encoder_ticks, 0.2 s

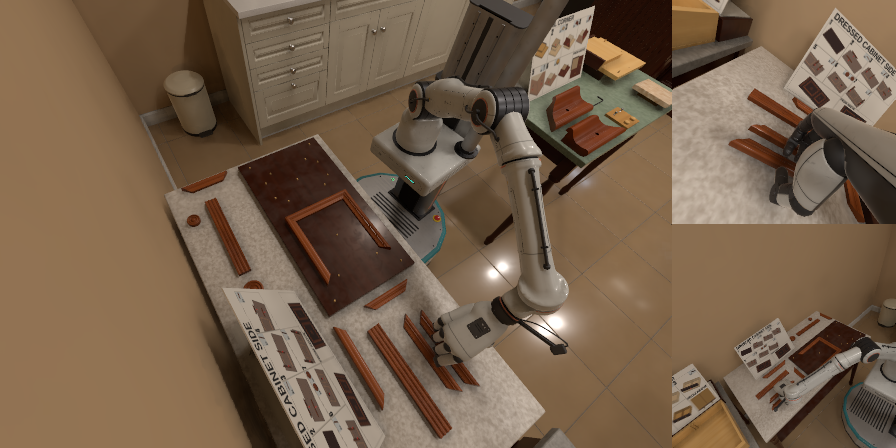R joints -60 50 66 -61 69 74, 540 581 15, 0 0 -100, 97 -23 0, 10, tips 24 44 155, 25 90 157, 9 61 105, -14 57 94, -31 56 84. Torso joints 455. Base. Camera 907 449 873, -38 -35 -86, -76 64 7
1370,2616,2800,1354,2838,2894,10,24,44,155,25,90,157,9,61,105,-14,57,94,-31,56,84,455,0,0,2048

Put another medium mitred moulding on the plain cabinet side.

1370,2627,2793,1353,2839,2900,5,24,47,155,25,84,157,9,61,105,-14,57,94,-30,56,84,455,0,0,2048
